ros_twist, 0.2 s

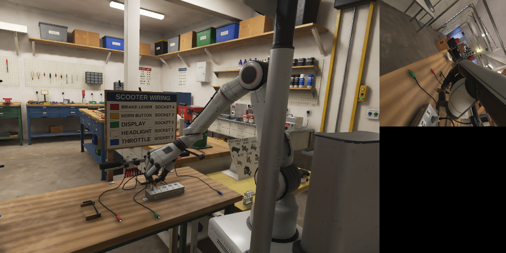R 454 331 104, 24 33 -91, -45 87 19, 0, tips 24 50 155, 26 79 157, 9 63 94, -14 59 83, -31 58 76. Camera -478 556 522, 91 -38 -16, -38 -92 5

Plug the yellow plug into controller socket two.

twist: {linear: {x: 0.081, y: -0.066, z: 0.004}, angular: {x: 0.33, y: -0.58, z: 0.19}}
gripper: {position: 0.000}
thumb: {thumb_x: 0.000, thumb_y: 0.000, thumb_z: 0.000}
index: {index_x: 0.000, index_y: 0.000, index_z: 0.000}
middle: {middle_x: 0.000, middle_y: -0.001, middle_z: -0.008}
ring: {ring_x: 0.001, ring_y: 0.003, ring_z: -0.006}
little: {little_x: -0.001, little_y: 0.000, little_z: -0.006}
